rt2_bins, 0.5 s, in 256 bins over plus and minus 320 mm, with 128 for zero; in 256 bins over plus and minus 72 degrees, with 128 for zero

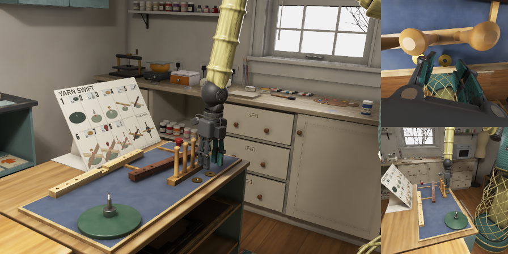R 610 -284 63, 0 0 -100, -61 -80 0, 47. Base. Camera 376 868 525, 25 -93 -28, -96 -27 4

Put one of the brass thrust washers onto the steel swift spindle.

0 129 129 128 128 128 128 149 128 128 128
